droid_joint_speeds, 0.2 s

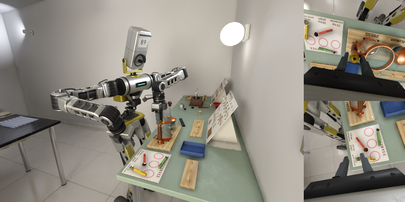R joints 100 88 -107 101 -61 84 -95, 336 -370 943, -13 49 -86, 97 26 1, 35. L joints 102 -7 -99 88 -77 81 105, 342 -117 968, 0 0 -100, -20 98 0, 35. Torso joints 406. Base. Camera 819 -798 1314, -59 76 -26, 80 60 -5

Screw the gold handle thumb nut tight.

[0.00, 0.00, 0.00, 0.00, 0.00, 0.00, 0.00, 0.68, 0.12, -0.01, -0.12, 0.01, 0.14, -0.13, 2.19, 0.68, 0.000, 0.000, 0.000, 0.00]
